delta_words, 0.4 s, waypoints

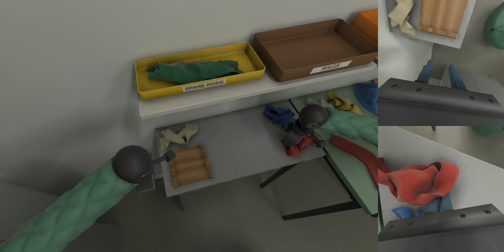R 426 734 357, 1 100 0, -70 1 -71, 7. L -145 593 174, -3 98 17, 21 18 -96, 40. Base. Camera 748, -2 85 52, 100 3 0

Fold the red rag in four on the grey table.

R up 2 away 1 open 3 L right 0 B500500500
